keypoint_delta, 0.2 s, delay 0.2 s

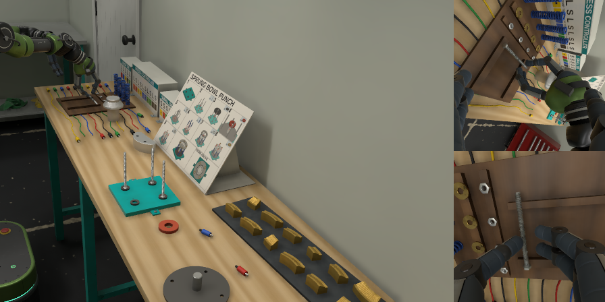R -536 720 1940, 12 99 7, -84 14 -52, 13, tips 0 -16 146, 12 15 147, -12 15 147. L -647 617 2014, 74 61 -30, 59 -79 -17, 126, tips 0 75 145, 12 -74 147, -12 -74 147. Base. Camera 783, 4 44 90, 100 -9 0

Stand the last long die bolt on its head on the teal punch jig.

R512532506505499505497501500t500500500i500500500m500501500 L500500501 B500500500
